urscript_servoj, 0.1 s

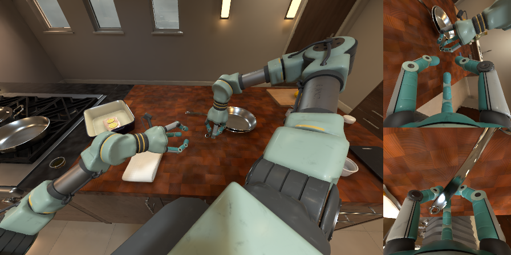R joints -21 111 -1 115 -93 70 -3, 351 -452 99, -1 12 -99, -99 -11 0, 18, tips 0 -16 147, 15 10 146, -15 8 146. L joints 65 4 -73 105 -121 48 -16, 368 -275 201, -10 -92 -38, -4 -37 93, 36, tips 0 26 147, 22 -13 146, -23 -13 146. Torso joints 444. Camera 87 -60 570, 54 -50 -68, -68 -73 0
servoj([-0.3657, 1.9292, -0.0133, 2.0019, -1.6189, 1.2213, -0.0526]) # right
rq_move(223) # right
set_thumb([0.000, -0.016, 0.147]) # right
set_index([0.015, 0.010, 0.146]) # right
set_middle([-0.015, 0.008, 0.146]) # right
servoj([1.1380, 0.0676, -1.2773, 1.8364, -2.1177, 0.8464, -0.2726]) # left
rq_move(190) # left
set_thumb([0.000, 0.026, 0.147]) # left
set_index([0.022, -0.013, 0.146]) # left
set_middle([-0.023, -0.013, 0.146]) # left
set_torso([0.444])

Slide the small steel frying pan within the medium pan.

servoj([-0.3677, 1.9299, -0.0108, 2.0025, -1.6190, 1.2207, -0.0508]) # right
rq_move(254) # right
set_thumb([0.000, -0.011, 0.145]) # right
set_index([0.011, 0.006, 0.144]) # right
set_middle([-0.010, 0.006, 0.144]) # right
set_index([0.022, -0.014, 0.146]) # left
set_middle([-0.022, -0.014, 0.146]) # left
